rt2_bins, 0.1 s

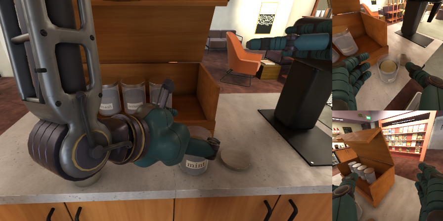R 711 -167 387, 82 55 -17, 55 -83 -7, 202, tips 0 -119 232, 37 116 235, 0 116 235, -37 116 235. L 563 120 165, 66 -58 -48, -66 -75 -1, 123, tips 0 77 232, 37 -74 235, 0 -74 235, -37 -74 235. Camera 147 214 487, 86 -6 -51, -7 -100 0

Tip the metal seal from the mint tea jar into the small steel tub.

0 128 128 128 128 128 128 0 128 128 128 128 128 128 128 128 128 128 128 128 131 126 119 128 128 128 99 128 128 128 128 128 128 128 128 128 128 128 128
